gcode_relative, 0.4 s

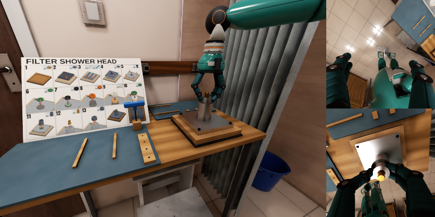R 300 -500 129, 1 1 -100, -69 -72 -2, 26, tips 0 -22 145, 12 20 146, -12 22 146. L 342 184 389, 0 -7 -100, 4 -100 7, 126, tips 0 75 145, 12 -74 147, -12 -74 147. Base. Head -52 22. Camera 165 -73 251, 58 -73 -37, -78 -62 0

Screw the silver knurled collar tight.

T1 G91 G1 X-0.1 Y-0.5 Z0.0 A0.0 B0.0 C-3.8 S11.2
